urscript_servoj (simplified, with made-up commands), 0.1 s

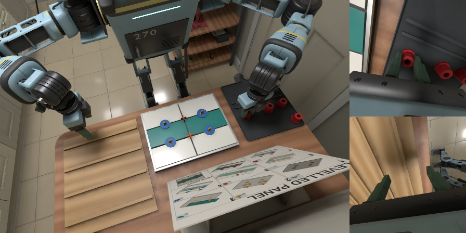R joints 116 74 -88 125 91 -91 -40, 400 -346 106, 1 1 -100, -100 0 -1, 81. L joints 107 47 -90 102 83 -84 63, 506 235 28, 1 -1 -100, -12 99 -1, 28. Torso joints 418. Base. Camera 811 -108 701, -50 9 -86, 30 95 -7
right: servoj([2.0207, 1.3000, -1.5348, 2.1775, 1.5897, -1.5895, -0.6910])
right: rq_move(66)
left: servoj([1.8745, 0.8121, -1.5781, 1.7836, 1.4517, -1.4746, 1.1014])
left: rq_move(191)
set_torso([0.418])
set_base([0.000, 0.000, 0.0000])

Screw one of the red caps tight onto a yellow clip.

left: servoj([1.8817, 0.8137, -1.5730, 1.7872, 1.4584, -1.4837, 1.1025])
left: rq_move(255)
